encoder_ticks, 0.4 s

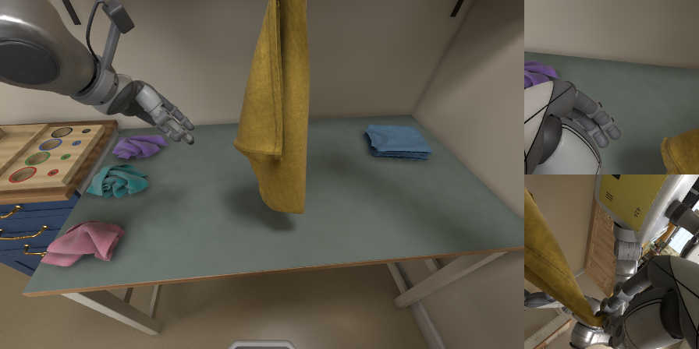R joints 133 71 -119 98 18 72 -15, 504 -45 1360, 24 96 -15, -90 16 -40, 0, tips 21 61 128, 29 66 138, 6 47 130, -11 51 131. L joints 132 84 -117 127 -84 46 -73, 489 148 1099, 0 -62 -79, -88 -38 30, 45, tips 14 -21 134, 25 -81 136, 6 -81 135, -12 -82 131. Torso joints 647. Base. Head 0 46. Camera 135 0 1346, 69 0 -72, 0 -100 0
3565,2859,694,3166,2252,2871,1880,0,21,61,128,29,66,138,6,47,130,-11,51,131,3551,3006,714,3493,1092,2571,1215,45,14,-21,134,25,-81,136,6,-81,135,-12,-82,131,647,0,0,2048,2049,2570

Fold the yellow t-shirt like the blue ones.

3581,2889,670,3179,2245,2836,1899,0,22,80,116,21,36,124,6,47,130,-11,52,132,3464,3024,713,3496,1121,2444,1298,45,14,-20,134,25,-82,136,6,-82,135,-12,-82,131,648,0,0,2048,2049,2570
